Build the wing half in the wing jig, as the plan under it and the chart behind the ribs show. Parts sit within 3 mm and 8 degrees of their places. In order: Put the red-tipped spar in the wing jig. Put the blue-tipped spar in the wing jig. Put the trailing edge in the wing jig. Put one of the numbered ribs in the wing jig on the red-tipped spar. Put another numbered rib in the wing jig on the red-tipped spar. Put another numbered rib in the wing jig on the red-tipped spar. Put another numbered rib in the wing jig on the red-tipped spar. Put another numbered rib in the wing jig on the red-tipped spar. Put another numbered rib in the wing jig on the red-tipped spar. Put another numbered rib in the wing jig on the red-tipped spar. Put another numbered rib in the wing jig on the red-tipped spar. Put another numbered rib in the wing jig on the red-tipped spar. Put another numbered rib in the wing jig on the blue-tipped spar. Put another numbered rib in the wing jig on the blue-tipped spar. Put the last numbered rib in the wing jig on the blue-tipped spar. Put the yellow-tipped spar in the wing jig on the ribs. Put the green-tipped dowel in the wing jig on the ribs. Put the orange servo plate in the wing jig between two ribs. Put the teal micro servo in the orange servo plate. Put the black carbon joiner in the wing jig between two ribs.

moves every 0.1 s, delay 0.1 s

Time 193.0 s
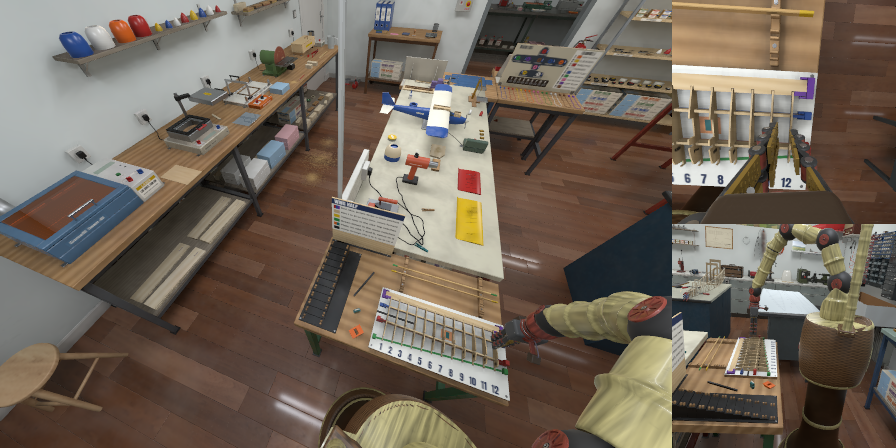C552 R646737297500600500597500477017e605577263

R486499527500481500500
R486498527500481500500
R486498527500481500500
R486498527501481500500
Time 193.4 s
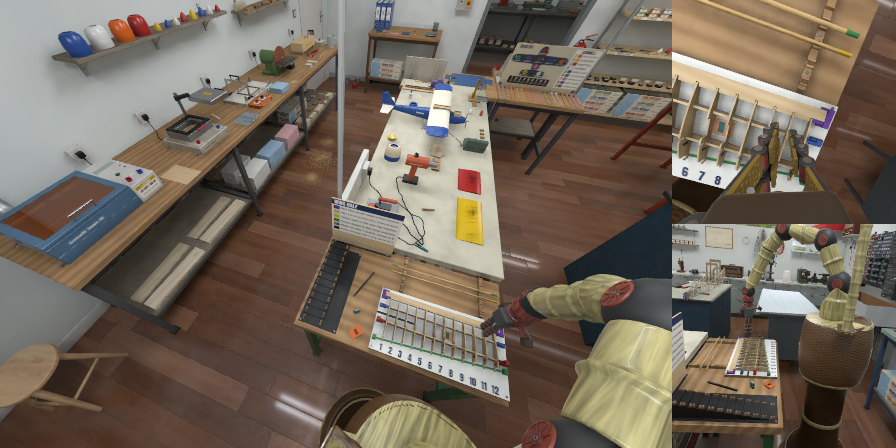C552 R640737308500600499600500504014e601578268

R486499526501481501500
R486499526501481501500
R487499527500482500500
R486499527500482500500
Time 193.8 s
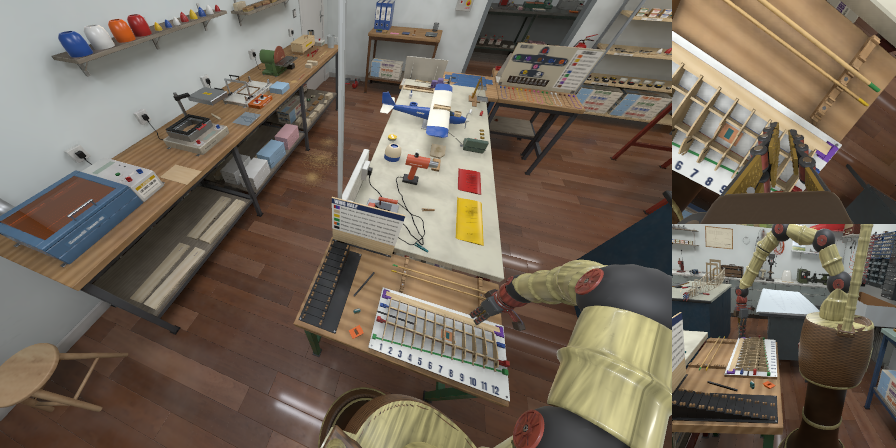C552 R635737320499600500595501531014e597580275

R486499527501481500500
R487499527501481500500
R487499526501481500500
R487498527501481500500
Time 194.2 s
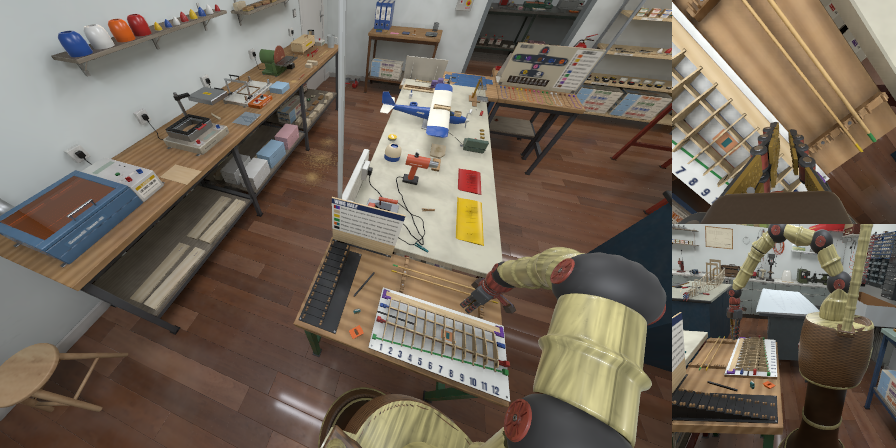C552 R629737331500600499583500556014e594582281

R487498526500482500500
R487499526500482500500
R487499526501481500500
R487499525501481501500
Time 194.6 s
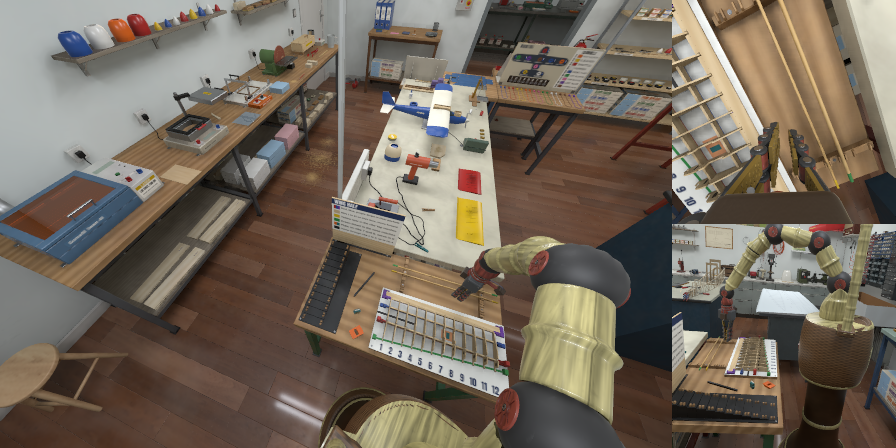C552 R624737343500600499565500576014e590585286

R487498526501481500500
R488500525500482500500
R489504521500485500500
R492508516501489500500
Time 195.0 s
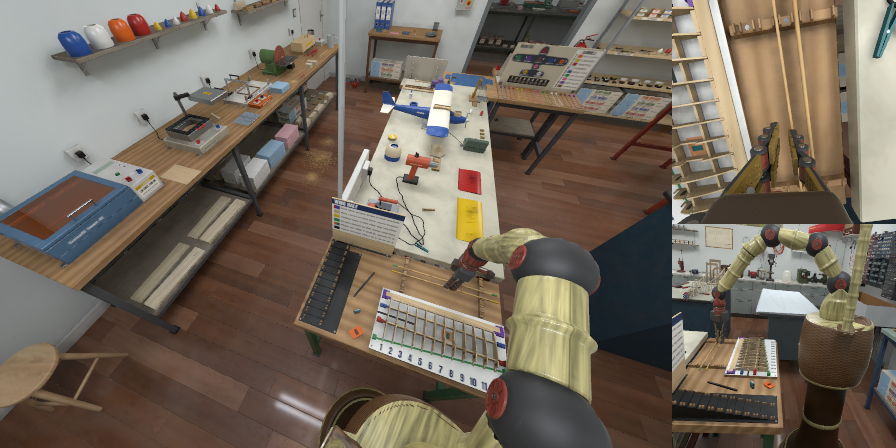C552 R619738354500600499542501591014e586589292

R495509508501494500500
R499508502
R500504499
hold
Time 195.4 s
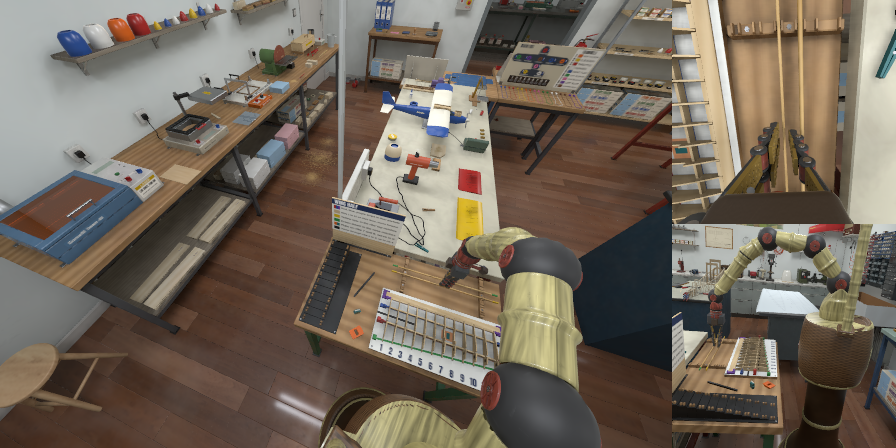C552 R617742357500600499535501594014e585593295

hold
hold
R500498499500499500500
hold
